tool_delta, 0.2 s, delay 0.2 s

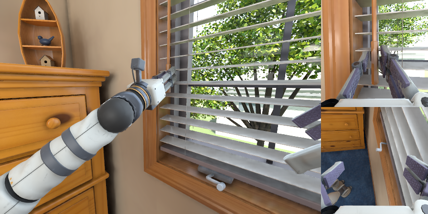R 206 90 199, -38 73 57, 75 -12 65, 120. L 21 -25 457, 47 -38 79, 86 0 -51, 26. Camera 1220, 0 17 99, 100 0 0

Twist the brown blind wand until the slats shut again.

R500500500 L500502500533500513500
